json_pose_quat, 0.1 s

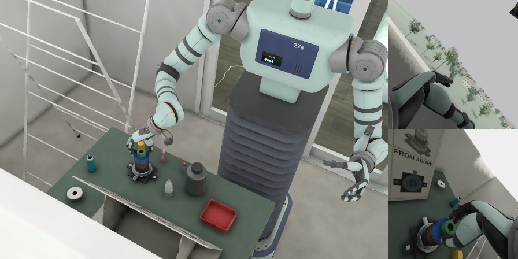R 420 -337 112, 1 2 -100, 45 -90 -1, 37, tips 13 14 105, 20 64 106, 5 64 105. L 475 261 406, 64 -75 14, -76 -65 -1, 81, tips 13 10 103, 18 -89 104, 3 -89 105. Base. Camera 1198 174 1188, -64 -27 -72, -44 90 6
{"right": {"position": [0.420, -0.337, 0.112], "rotation": [0.007, -0.973, -0.229, -0.004], "gripper": 0.037, "thumb": [0.013, 0.014, 0.105], "index": [0.020, 0.064, 0.106], "middle": [0.005, 0.064, 0.105]}, "left": {"position": [0.475, 0.261, 0.406], "rotation": [0.312, 0.594, -0.278, 0.687], "gripper": 0.081, "thumb": [0.013, 0.010, 0.103], "index": [0.018, -0.089, 0.104], "middle": [0.003, -0.089, 0.105]}, "base": [0.000, 0.000, 0.000]}

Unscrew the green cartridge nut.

{"right": {"position": [0.419, -0.337, 0.111], "rotation": [-0.003, -0.976, -0.216, 0.002]}, "left": {"rotation": [0.312, 0.594, -0.279, 0.687]}}
